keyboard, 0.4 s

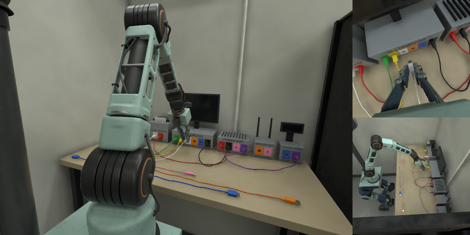R 54 285 891, 23 87 43, 89 -1 -46, 17. Base. Camera 363, 0 19 98, 100 -2 0

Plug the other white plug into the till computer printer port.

> d3 f18 w28 q4 x17
